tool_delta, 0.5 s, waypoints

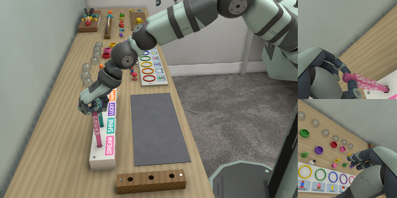R 83 269 1216, 0 100 0, -89 0 46, 81, tips 13 -10 103, 18 89 104, 3 90 105, -11 90 102. L -162 436 592, 0 100 0, 95 0 30, 4, tips 15 -27 90, 15 -50 91, 6 -37 54, -8 -35 49. Base. Camera 600, -1 54 84, 100 1 0

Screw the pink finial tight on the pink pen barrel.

L500500500500500500505t501503500i499495500m500500504r500500504 B500500499
